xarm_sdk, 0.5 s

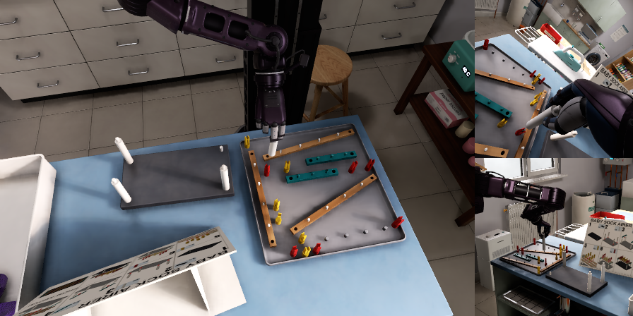R 440 -162 193, 3 0 -100, 99 -12 3, 11, tips 12 26 104, 20 50 106, 5 49 105, -9 36 47, -18 35 43. Base. Camera 879 -307 809, -53 7 -84, 17 99 -3
arm.set_servo_cartesian([439.8, -162.2, 192.8, 178.2, -0.1, 83.1])
arm.set_gripper_position(111)
arm.move_thumb(12.5, 26.3, 104.5)
arm.move_index(19.6, 50.1, 105.7)
arm.move_middle(4.9, 48.7, 104.8)
arm.move_ring(-8.8, 35.7, 47.4)
arm.move_little(-18.0, 34.5, 43.1)
base.move(0.0, 0.0, 0.0)

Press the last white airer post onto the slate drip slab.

arm.set_servo_cartesian([370.0, -260.2, 154.7, 178.3, 0.3, 74.6])
arm.set_gripper_position(0)
arm.move_thumb(14.5, 38.7, 100.6)
arm.move_index(18.0, 41.0, 102.7)
arm.move_middle(4.7, 43.7, 102.3)
arm.move_ring(-8.9, 35.9, 47.1)
arm.move_little(-17.7, 34.6, 43.2)
base.move(-0.1, 0.0, 0.0)
